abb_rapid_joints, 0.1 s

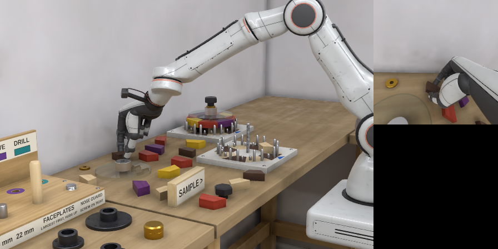R joints -17 28 94 -62 34 85, 782 148 27, 21 14 -97, 84 -53 11, 12, tips 21 41 176, 22 87 178, 9 62 97, -14 57 87, -30 56 78. Torso joints 398. Base. Camera -291 1505 503, 52 -83 -22, -85 -53 -1
MoveAbsJ [-16.8,27.6,94.1,-62.0,34.2,85.2], vmax, fine, tool0;
g_MoveTo 12.1;
Set_thumb [21.0,41.5,176.5];
Set_index [21.9,87.3,178.0];
Set_middle [9.0,62.4,97.5];
Set_ring [-13.7,56.9,86.6];
Set_little [-29.7,56.5,78.0];
Set_torso [398.1];
Set_base [0.0,0.0,0.0];

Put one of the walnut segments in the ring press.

MoveAbsJ [-16.5,26.1,95.2,-61.1,34.1,83.9], vmax, fine, tool0;
g_MoveTo 0.0;
Set_thumb [22.4,57.8,172.5];
Set_index [24.1,72.8,173.4];
Set_middle [9.0,62.4,94.7];
Set_ring [-13.8,57.9,83.9];
Set_little [-29.1,57.1,76.2];
